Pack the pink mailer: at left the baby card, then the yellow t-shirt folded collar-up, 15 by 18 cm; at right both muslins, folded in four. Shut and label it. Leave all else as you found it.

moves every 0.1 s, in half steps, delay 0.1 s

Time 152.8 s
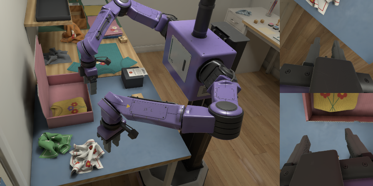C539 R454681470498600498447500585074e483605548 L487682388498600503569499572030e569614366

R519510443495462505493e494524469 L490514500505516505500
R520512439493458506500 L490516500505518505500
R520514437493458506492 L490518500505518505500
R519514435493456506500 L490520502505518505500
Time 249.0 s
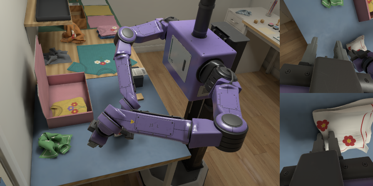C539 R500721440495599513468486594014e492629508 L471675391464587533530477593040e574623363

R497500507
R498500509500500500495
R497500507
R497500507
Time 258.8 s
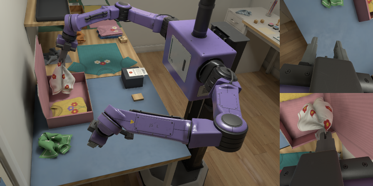C539 R411663509458590487414456474002e486624583 L471675391464587533530477593040e574623363

R527426505491502524500
R534450505491504516500
R546468503489512506500
R555476501484520501500
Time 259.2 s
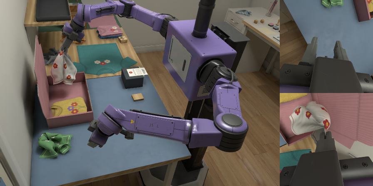C539 R417650510445582483421443478002e491621590 L471675391464587533530477593040e574623363

R565482499479528498500
R571486498477532497500
R573488497476534495500e517500523
R573492495476534493500
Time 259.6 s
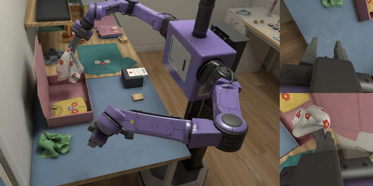C539 R428647510443580482419442499002e494619595 L471675391464587533530477593040e574623363

R568496492476532493500
R562498491478530492500
R559502490480530492500
R559502490482530489500
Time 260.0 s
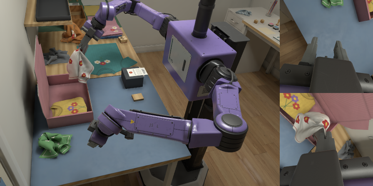C539 R440646509442580482419446524002e496619597 L471675392464587533530477593040e574623363

R557504490482528489500
R557504488482528489500
R557506488482528489500
R556506486483528487500
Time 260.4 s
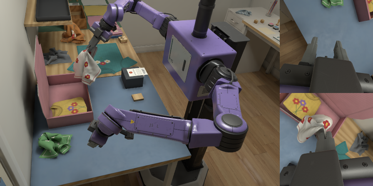C539 R451647507444581483422455544002e497616597 L471675391464587533530477593040e574623363

R556508484483528487500
R554508483483530487500e491490486
R551510481483530487500
R549510482483528487500
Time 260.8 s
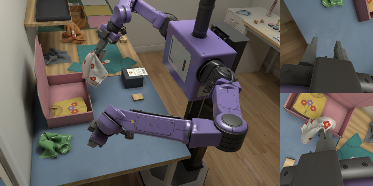C539 R461648504447583484429466562002e496614595 L471675391464587533530477593040e574623363

R547510480485528487500
R549512478485530487500
R550520473485532485500
R551528471484534483500
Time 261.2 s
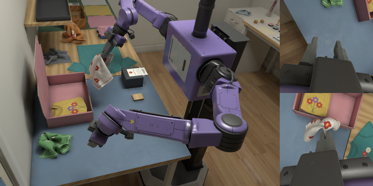C539 R469650500451586485439478576002e494610591 L471675392464587533530477593040e574623363

R552540467484536481500
R552544465486538480500
R548546466486536482500e478488451
R543542471488532482500e481494457
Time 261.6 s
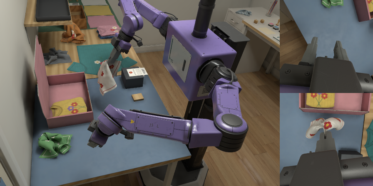C539 R479657494457589487456492590002e491606583 L471675392464587533530478593040e574623363

R534536477491524486500e485500466
R523524485494518489500e490498473
R513514491
hold
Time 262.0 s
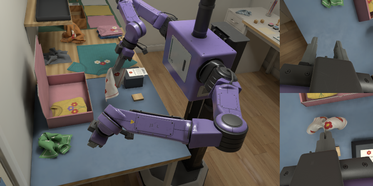C539 R484663490463592489470499595002e488606578 L471675391464587533530477593040e574623363

hold
hold
hold
hold
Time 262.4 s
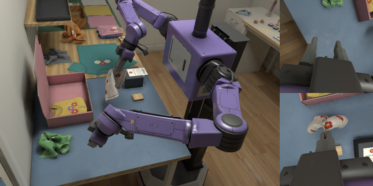C539 R485664490463592489470500596002e488606578 L471675391464587533530477593040e574623363

hold
hold
hold
hold
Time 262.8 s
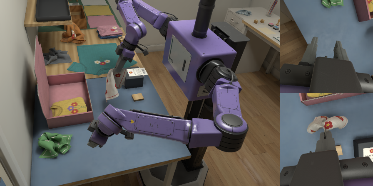C539 R485664490463592489470500595002e488606578 L471675391464587533530477593040e574623363

hold
hold
hold
hold
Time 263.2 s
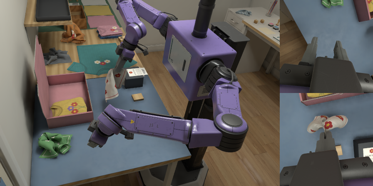C539 R485664490463592489470500595002e488606578 L471675391464587533530477593040e574623363

R503506495
R506512489502502498500
R508524478503502495500
R510534467503502493500
R514546456504500491500
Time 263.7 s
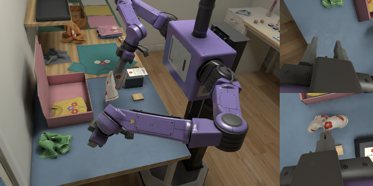C539 R485666487465593490471499596002e486606573 L471675392464587533530478593040e574623363

R516552450504500489500e477518429
R517558443505500487500e476524423
R519560441505502487500e479530419
R520562439507500486500e483530418
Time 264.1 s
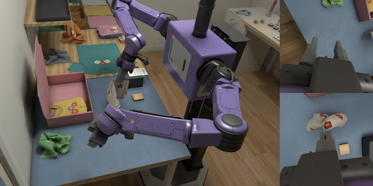C539 R488676478471596494471498596002e482609559 L471675391464587533530478593040e574623363

R521562441506500489500e488532421
R519558443506500489500e493532424
R517554445506502491500e496530429
R517554445506502491500e500534429
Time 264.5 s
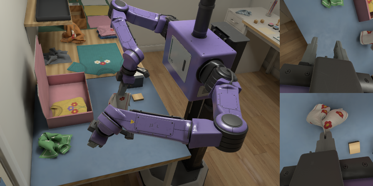C539 R491687467479598498471495596002e480615545 L471675391464587533530477593040e574623363

R519556443508500490500e504536428
R519558441508500490500e508542427
R520558439508500490500e513544424
R520558439508500490500e519544423
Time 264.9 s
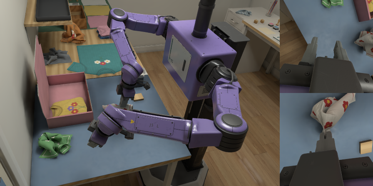C539 R495697457485599504472492596002e481622531 L471675391464587533530478593040e574623363

R520558439508500490500e523548424
R519556441508502490500
R517552445508502490500
R517546452507500493500
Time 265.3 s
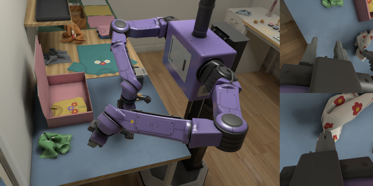C539 R498707446491599510472488595002e486630518 L471675391464587533530478593040e574622363

R512538459505500493500
R510526469503500495500
R506518480504500497500e516524478
Re509516486
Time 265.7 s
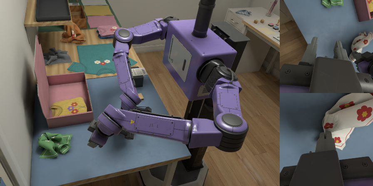C539 R500714439496599514471486595002e491635510 L471675391464587533530477593040e574623363

R499504496
R500500498
hold
hold
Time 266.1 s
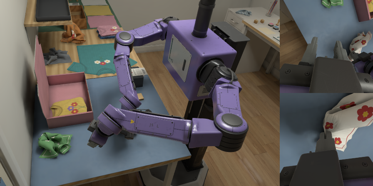C539 R501715438496599514471485594002e491636510 L471675391464587533530477593040e574623363

R500500500500500500510
R500500500500500500505
hold
hold
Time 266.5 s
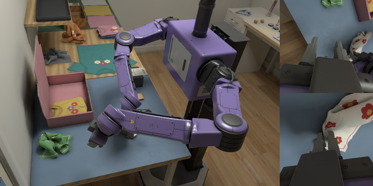C539 R501715438496599514471485594007e491636510 L471675391464587533530477593040e574623363

R500500500500500500497
hold
R500500500500500500510
hold
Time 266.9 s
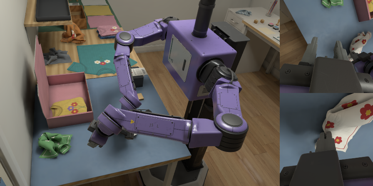C539 R501715438496599514471485594005e491636509 L471675391464587533530477593040e574623363

R500500500500500500517 L502500502
L504500501500500498500
R502502500500500500507 L504500501
L504500501
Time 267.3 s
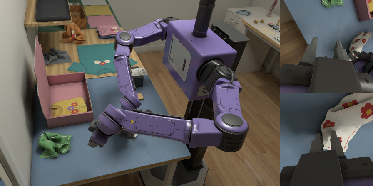C539 R501715438496599514471485594029e491636509 L471675392464587533530477593040e574622363

R500500500500500500504 L507500503
R496486503496498499500 L515502505498500498500
R493468507491494498500 L528504509497500496496
R489444515487488495500 L548508517494498493500
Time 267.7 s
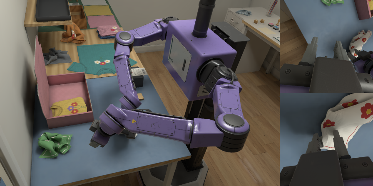C539 R500713438496599512469487594033e490635511 L474676392465588532529478593036e576622363

R482430524484482493500e463472561 L566514523494498489500e542508494
R477440529486478493500 L571518528491498487500e542514494
R476460531489474494500 L570520531491498487500e538510496
R470478535493468495500 L563520536491498487500e530508496
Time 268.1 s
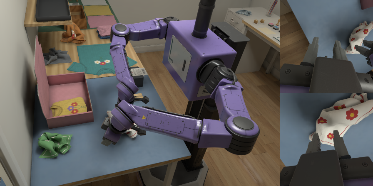C539 R497703443499600503457497590033e484631522 L486678397470592527527481594036e583624362

R467484537495464495500 L561522541491496487500e524500499
R462486543495460495500 L559522549491496487500e514500499
R460490545495458495500 L558526555491496487500
R460490543495454497500 L555526560491496486500
